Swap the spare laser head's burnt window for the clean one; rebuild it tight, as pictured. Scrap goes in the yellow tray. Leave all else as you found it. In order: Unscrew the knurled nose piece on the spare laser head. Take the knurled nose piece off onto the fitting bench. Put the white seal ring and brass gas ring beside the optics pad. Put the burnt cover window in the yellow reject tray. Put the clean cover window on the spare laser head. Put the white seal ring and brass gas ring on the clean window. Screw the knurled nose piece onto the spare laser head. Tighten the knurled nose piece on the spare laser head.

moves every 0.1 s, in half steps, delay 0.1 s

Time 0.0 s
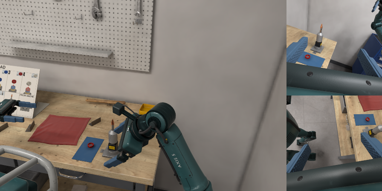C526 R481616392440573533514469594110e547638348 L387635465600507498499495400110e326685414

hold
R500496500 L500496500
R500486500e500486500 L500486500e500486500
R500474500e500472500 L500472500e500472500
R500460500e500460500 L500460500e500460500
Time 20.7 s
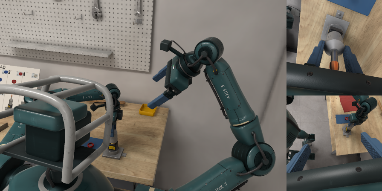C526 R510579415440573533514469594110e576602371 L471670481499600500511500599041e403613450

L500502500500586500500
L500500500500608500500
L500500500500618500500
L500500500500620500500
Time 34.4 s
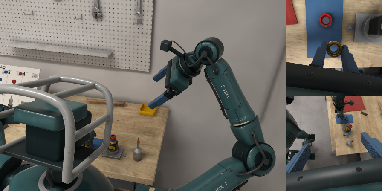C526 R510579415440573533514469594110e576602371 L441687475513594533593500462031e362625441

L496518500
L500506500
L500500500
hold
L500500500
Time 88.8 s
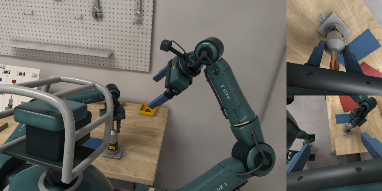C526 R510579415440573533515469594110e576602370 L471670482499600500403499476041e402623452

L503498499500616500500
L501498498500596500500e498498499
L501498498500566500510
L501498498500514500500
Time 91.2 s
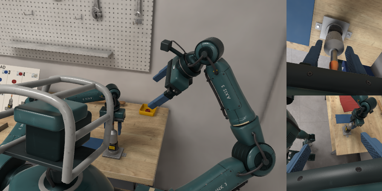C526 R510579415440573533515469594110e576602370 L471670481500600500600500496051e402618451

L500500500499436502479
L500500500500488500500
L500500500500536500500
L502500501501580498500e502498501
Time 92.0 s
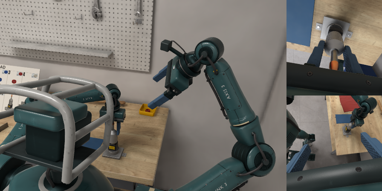C526 R510579415440573533515469594110e576602370 L471670481499600500596501472041e402618451

L502500501499618497500
L502500501499618497500
L502500501499618497500
L502500501499616497500
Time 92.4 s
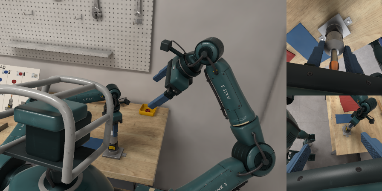C526 R510579415440573533515469594110e576602370 L471670481498600500541501409041e403620452

L502500501498616499500
L502500501498618499500
L502498501498618499500
L502498501498618499500e500500500
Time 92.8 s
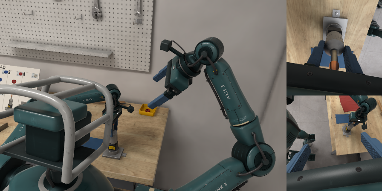C526 R510579415440573533514469594110e576602370 L471670481499600500457500410041e402622452

L502498501498618499500
L502498501500618500500
L502498501500614500500
L502498501500596500500
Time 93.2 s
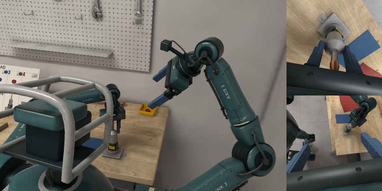C526 R510579415440573533515469594110e576602370 L471670481499600500404499474041e402623452

L502498501500576500500
L502500501500566500500
L501500498500558500500
L501500498500538500500
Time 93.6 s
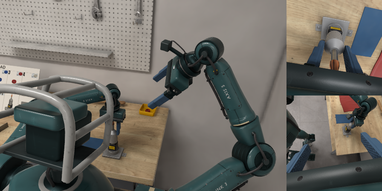C526 R510579415440573533515469594110e576602370 L471670482499600500405499531041e403623452

hold
hold
hold
L501500498500504500510
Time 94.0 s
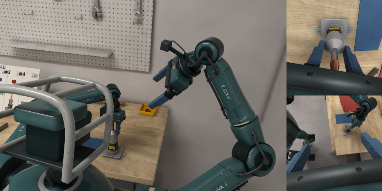C526 R510579415440573533515469594110e576602370 L471670481499600500411499545041e403624452

hold
L500500500
hold
L499492502500500500529
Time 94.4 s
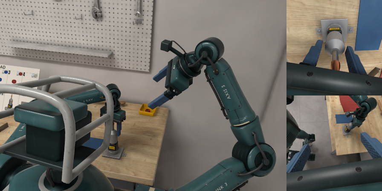C526 R511579415440573533515469594110e576602370 L471670481499600500411499546051e403624452

L500480500
L500458500
L500436500
L493426490504494495500
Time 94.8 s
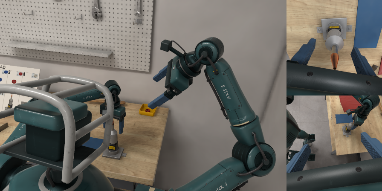C526 R510579415440573533515469594110e576602370 L471663481499600500411499546080e403622452

L484430473513488490500
L469444456519482487500
L462464444520478485500
L458480437519478482500e411488483
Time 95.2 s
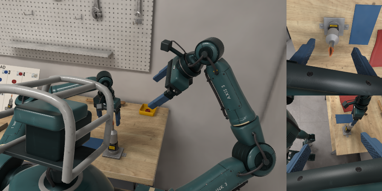C526 R510579415440573533514469594110e576602370 L467650475506599511407502537080e395615451

L458492433517478481500
L462498442513482486500
L474502460509490491500
L486502478504496495500
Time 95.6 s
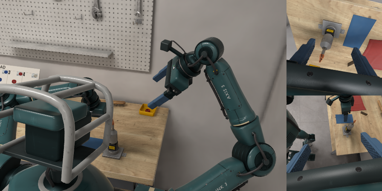C526 R510579415440573533514469594110e576602370 L459648462515596524404509525080e378614447

hold
L499500497
hold
hold
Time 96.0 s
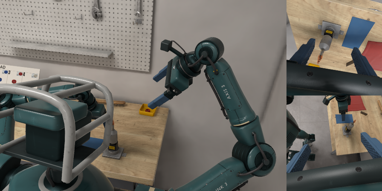C526 R510579415440573533515469594110e576602370 L457648460516595526403510524080e375614446

hold
hold
hold
hold
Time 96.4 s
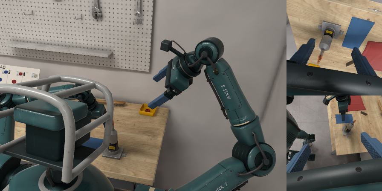C526 R510579415440573533515469594110e576602370 L457648460516595526403510524080e375614446

hold
hold
hold
hold
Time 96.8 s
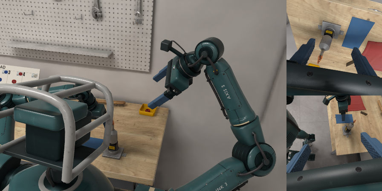C526 R510579415440573533515469594110e576602370 L457648460516595526403510524080e375614446

done
